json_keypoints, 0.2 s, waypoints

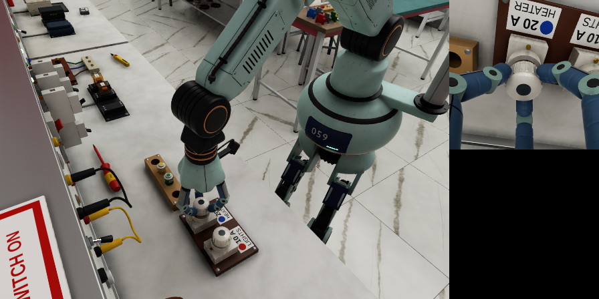R 556 -80 79, -1 -1 -100, 58 81 -1, 28, tips 0 -23 146, 19 11 146, -19 11 146. Base. Camera 856 199 607, -60 -45 -67, -64 77 5
{"arm": {"points": [557.3, -79.4, 199.1, 542.3, -99.9, 79.4, 570.5, -60.5, 78.9], "thumb": [0.0, -22.5, 146.5], "index": [18.8, 11.3, 146.1], "middle": [-19.1, 11.4, 146.2]}, "base": [0.0, 0.0, 0.000]}

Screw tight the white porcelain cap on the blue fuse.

{"arm": {"points": [556.9, -79.3, 199.4, 541.4, -87.6, 79.5, 571.2, -72.3, 79.3], "thumb": [0.0, 0.9, 134.5], "index": [-7.7, -4.2, 128.6], "middle": [7.9, -5.1, 128.7]}}
